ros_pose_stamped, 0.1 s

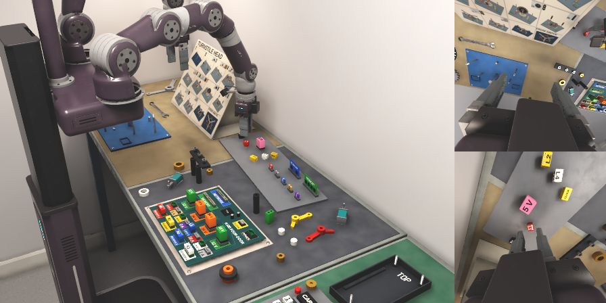R 531 -78 70, -1 0 -100, -80 -60 1, 27. L 388 148 289, 0 0 -100, 0 -100 0, 94. Base. Camera -301 -1407 846, 43 76 -48, 86 -51 -3
right_pose: {position: {x: 0.5305, y: -0.0782, z: 0.0698}, orientation: {x: 0.896, y: -0.445, z: -0.003, w: 0.002}}
right_gripper: {position: 0.0268}
left_pose: {position: {x: 0.3877, y: 0.1479, z: 0.2885}, orientation: {x: -1.000, y: 0.000, z: 0.001, w: 0.000}}
left_gripper: {position: 0.0940}
base: {forward: 0.0000, left: 0.0000, turn_left: 0.000}

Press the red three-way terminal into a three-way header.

right_pose: {position: {x: 0.5309, y: -0.0779, z: 0.0670}, orientation: {x: 0.896, y: -0.445, z: -0.002, w: -0.001}}
left_pose: {position: {x: 0.3874, y: 0.1476, z: 0.2886}, orientation: {x: -1.000, y: 0.000, z: 0.001, w: 0.000}}
base: {forward: 0.0001, left: 0.0000, turn_left: 0.000}
